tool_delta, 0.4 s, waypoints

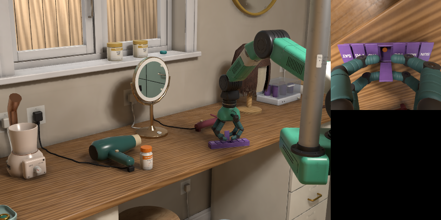R 264 618 1782, -1 100 5, -96 0 -26, 19, tips 18 -18 131, 18 17 131, -18 16 130, -18 -15 130. Camera 642, 0 26 96, 100 0 0

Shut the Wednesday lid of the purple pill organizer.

R499500493500503500489t500506500i500494500m500496501r500503501
